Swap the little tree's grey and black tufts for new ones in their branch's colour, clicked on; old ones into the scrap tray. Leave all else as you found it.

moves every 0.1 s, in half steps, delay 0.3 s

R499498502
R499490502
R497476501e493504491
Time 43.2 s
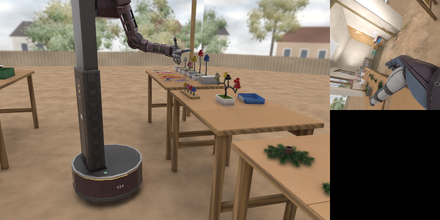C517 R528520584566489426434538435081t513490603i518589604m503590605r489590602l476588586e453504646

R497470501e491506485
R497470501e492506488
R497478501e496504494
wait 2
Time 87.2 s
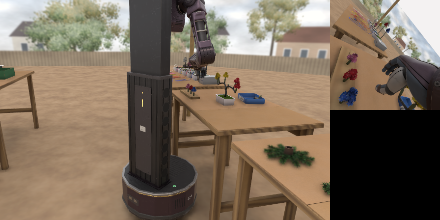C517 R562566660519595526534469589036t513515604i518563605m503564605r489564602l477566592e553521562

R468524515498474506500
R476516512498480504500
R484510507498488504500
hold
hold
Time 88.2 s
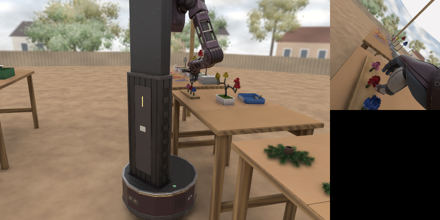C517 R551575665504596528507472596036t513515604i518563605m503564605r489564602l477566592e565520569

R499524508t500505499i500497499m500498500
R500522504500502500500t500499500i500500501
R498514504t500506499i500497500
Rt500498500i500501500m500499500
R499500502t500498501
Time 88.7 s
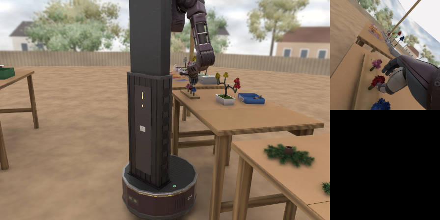C517 R550581669505596529518471594028t513520604i518560605m503561605r490561602l477563591e555524571

Rt500502501i500496500m500495500r500494500l500494500
hold
Rt500506499i500497500m500499500r500495500l500495500
Rt500504500i500496500m500496500r500495500l500496500
Rt500503500i500495500m500496500r500495500l500495500
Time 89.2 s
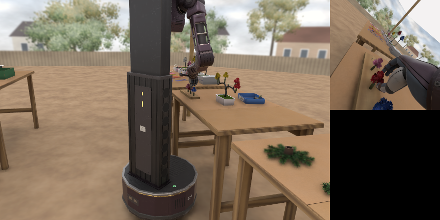C517 R550582669505596529518471594025t513521605i518558605m503558605r489558602l477560592e554525572

Rt500502500
Rt500504500i500496500m500495500
Rt500503499m500499500l500499500
Rt501511497i499495498m500498499
Rt500502500i500498500m500499500
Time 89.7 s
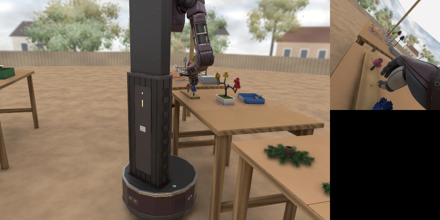C517 R551582669505596529518471594013t513526604i518551605m503553605r490551602l477553592e554525572

Rt500507498i500496499m500497500
Rt499496502i500502501m500499501
hold
hold
hold
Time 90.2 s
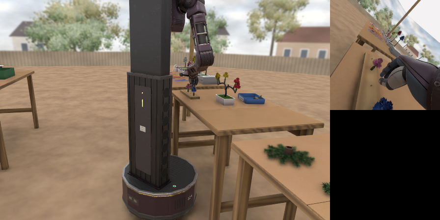C517 R551582669505596529518471594001t513534603i518546605m503550605r490551602l477552592e554525572

Rt500499500
hold
hold
hold
R499480502
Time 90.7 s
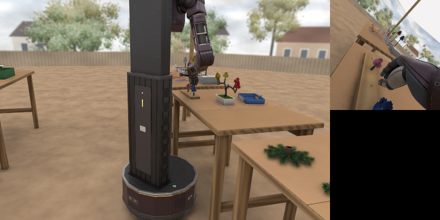C517 R551582669505596529518471594007t512529605i517549605m503550605r490551602l477552592e554525572

R502458496t500494500i500506500m500505500r500505500l500505500
R511440474t500487500i500513500m500512500r500512500l500512500e541476467
R522438446497498501500t500495500i500505500m500505500r500504500l500505500e554460447
R532446422496498500500t500491500i500509500m500509500r500509500l500509500e555446429
R539460410494498500500
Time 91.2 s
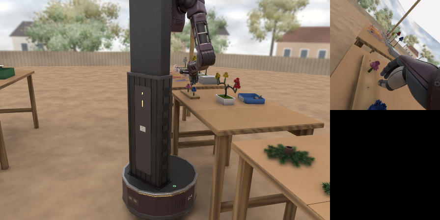C517 R551576668505596529518471594013t512526605i517552605m503553605r490553602l477555592e555524571

R542470403494498500500
R543474399496498500500
R543472399496498500500
R543470401494498500500
R538468407494498500500
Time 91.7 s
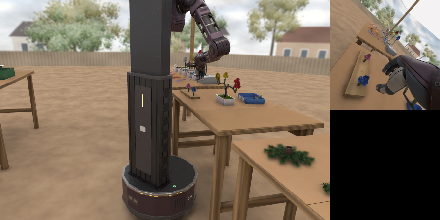C517 R560565646504597525517475595035t512516605i517563605m503564606r489564602l477566592e568510553

R532472420496498500500
R524478441
R518486460498500499500
R509492482498500499500
hold
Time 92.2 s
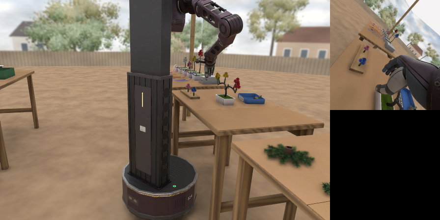C517 R569557622503598522515478596036t512515605i517564605m503564606r489564602l477566592e575485536

hold
hold
B499500498
B495501492
B490503482
B485505473
